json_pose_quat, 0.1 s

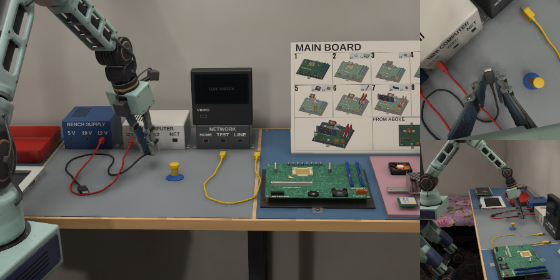R 625 -44 58, 32 -10 -94, -23 -97 2, 20. Camera -881 -756 682, 88 32 -35, 33 -94 -4
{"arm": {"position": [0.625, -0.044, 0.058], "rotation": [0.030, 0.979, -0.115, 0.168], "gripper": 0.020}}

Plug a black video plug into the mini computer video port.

{"arm": {"position": [0.649, -0.035, 0.052], "rotation": [0.016, 0.985, -0.033, 0.170], "gripper": 0.000}}
